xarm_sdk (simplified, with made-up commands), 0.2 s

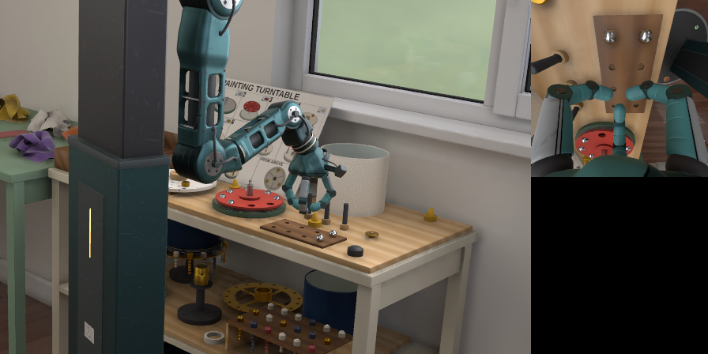R 384 30 846, 0 1 -100, -96 28 0, 22, tips 0 -19 136, 17 10 136, -17 10 137. Base. Camera -869 -1530 1449, 57 78 -25, 82 -57 6
arm.set_servo_cartesian([383.9, 29.7, 846.3, 179.8, 0.5, -106.6])
arm.set_gripper_position(127)
arm.move_thumb(0.0, -19.1, 136.3)
arm.move_index(16.8, 9.7, 136.4)
arm.move_middle(-17.1, 9.8, 137.0)
base.move(0.0, 0.0, 0.0)

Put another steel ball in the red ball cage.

arm.set_servo_cartesian([406.2, -18.7, 839.8, 180.0, 0.0, -105.8])
arm.move_index(17.3, 9.7, 137.2)
arm.move_middle(-17.3, 9.7, 136.9)
